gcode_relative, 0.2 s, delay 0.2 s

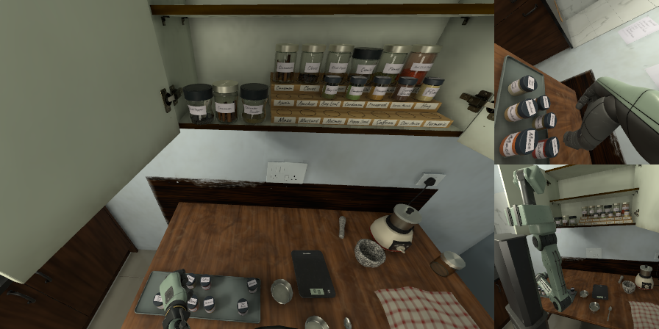R 261 379 177, 53 5 -84, 32 91 25, 38, tips 19 17 149, 19 95 150, 8 53 89, -13 48 80. Base. Head 24 38. Camera 109 35 1004, 72 32 -62, 40 -92 0

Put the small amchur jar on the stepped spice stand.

G91 G1 X-13.0 Y11.6 Z-28.2 A1.9 B0.8 C2.1 S37.8
